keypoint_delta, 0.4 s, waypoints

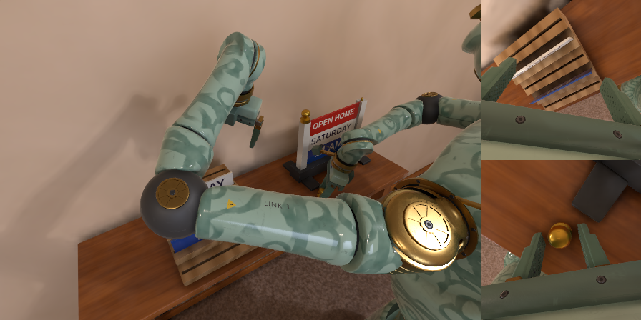R 224 610 586, -29 95 8, 29 1 96, 44. L -53 334 537, -21 94 27, 92 28 -28, 110. Base. Camera 638, -5 61 79, 100 8 0

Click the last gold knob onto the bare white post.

R500501500511500537488500461 L500500500 B500500500
